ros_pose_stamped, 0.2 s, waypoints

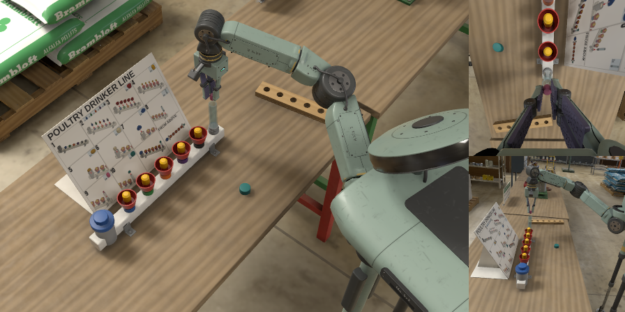R 806 78 225, -1 0 -100, 96 27 -1, 14. Base. Camera -235 739 1528, 50 -35 -79, -58 -82 0
pose: {position: {x: 0.8059, y: 0.0777, z: 0.2251}, orientation: {x: -0.605, y: -0.796, z: 0.002, w: 0.003}}
gripper: {position: 0.0135}
base: {forward: 0.0000, left: 0.0000, turn_left: 0.000}

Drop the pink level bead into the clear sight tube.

pose: {position: {x: 0.8063, y: 0.0775, z: 0.2217}, orientation: {x: -0.606, y: -0.796, z: 0.001, w: 0.002}}
gripper: {position: 0.0090}
base: {forward: 0.0001, left: 0.0000, turn_left: 0.000}
